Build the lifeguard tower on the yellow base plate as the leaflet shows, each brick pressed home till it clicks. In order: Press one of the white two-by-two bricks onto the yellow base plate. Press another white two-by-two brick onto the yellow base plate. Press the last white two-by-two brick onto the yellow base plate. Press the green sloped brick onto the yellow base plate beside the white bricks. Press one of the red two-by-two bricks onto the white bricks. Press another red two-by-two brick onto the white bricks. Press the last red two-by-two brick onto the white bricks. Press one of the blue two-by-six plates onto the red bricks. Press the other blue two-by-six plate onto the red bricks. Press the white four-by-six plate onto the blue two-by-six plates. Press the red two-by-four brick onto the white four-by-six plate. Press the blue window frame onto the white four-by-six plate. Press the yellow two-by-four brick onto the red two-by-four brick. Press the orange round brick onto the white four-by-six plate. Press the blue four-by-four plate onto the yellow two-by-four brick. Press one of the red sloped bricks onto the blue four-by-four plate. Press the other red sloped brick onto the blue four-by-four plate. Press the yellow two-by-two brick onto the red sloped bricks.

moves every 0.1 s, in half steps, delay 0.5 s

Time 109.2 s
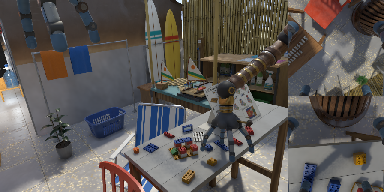C520 R584648450495597476402500518195t500390678i610500679m500610679r390500679e675531494 L448503350500600500578500562195t500610679i610500679m500390679r390500679e509441432

R496498469
R494498475e487506502
R497498485r501500501
R499496494
R500490498
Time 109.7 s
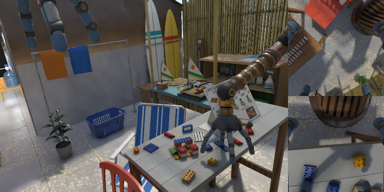C520 R584649448495597477402500518195t500390678i610500679m500610679r390500678e674533493 L448503349500600500578500562195t500610679i610500679m500390679r390500679e509441432

R500482498
R500476498
R500472498
R500474498
R500484498
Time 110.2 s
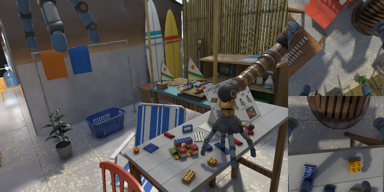C520 R583649444495597477402500518195t500390678i610500679m500610679r390500679e673534493 L448503349500600500578500562195t500610679i610500679m500390679r390500679e509441432

hold
hold
hold
R502492502500504498500t500507501i494500500m500494500r505500500
R502484511502512498500t500512501i489500500m500489500r511500500
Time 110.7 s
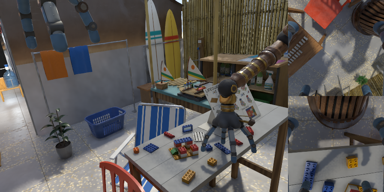C520 R583642444495597476402500519195t500390678i610500679m500610679r391500679e675531494 L448503349500600500578500562195t500610679i610500679m500390679r390500679e509441432

R505486527506526499500t500512500i489500499m500489499r511500499
R509492540509538498500t500509499i490500499m500490499r510500499
R510496545511548496500t500505499i489500499m500489499r510500499
R508498544511552494500t500505500i488500500m500488500r511500500
R509500542511552494500t500505500i487500500m500487500r512500500
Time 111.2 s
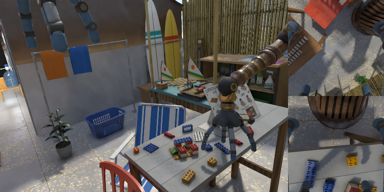C520 R583641445495597477403500523188t500396679i604500680m500604679r396500680e676530494 L448503350500600500578500562195t500610679i610500679m500390679r390500679e509441432

R509502540512550492500t500507500i487500500m500487500r512500500
R507506540510552490500t500508500i487500500m500487500r512500500
R505514540508552489500t500508500i487500500m500487500r512500500
R506524534508546491500t500509500i487500500m500487500r512500500
R504530525508540491500t500509500i488500500m500488500r512500500
